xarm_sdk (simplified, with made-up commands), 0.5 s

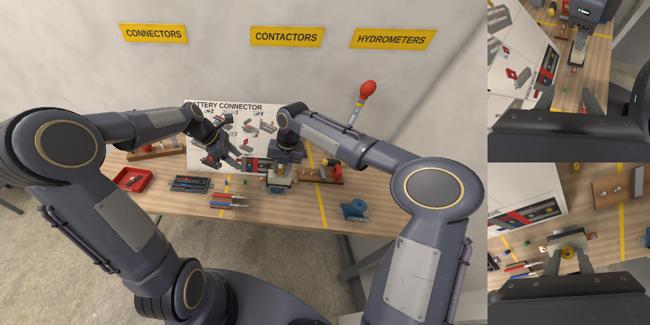R 497 58 121, 0 -1 -100, 8 -100 1, 32. L 461 213 154, 24 -56 -79, -92 -39 0, 54. Base. Head 21 46. Camera 48 30 609, 65 25 -72, 36 -93 0
right.set_servo_cartesian([496.9, 57.6, 120.6, 179.6, 0.2, 4.4])
right.set_gripper_position(249)
left.set_servo_cartesian([461.1, 213.4, 154.2, -179.8, -38.0, -66.9])
left.set_gripper_position(415)
base.move(0.0, 0.0, 0.0)
head.move(21.1, 45.9)

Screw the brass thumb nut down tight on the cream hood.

right.set_servo_cartesian([496.9, 58.0, 119.6, 179.7, 0.0, -63.2])
right.set_gripper_position(171)
left.set_servo_cartesian([461.0, 213.7, 154.1, -179.8, -38.0, -66.9])
head.move(21.2, 45.9)
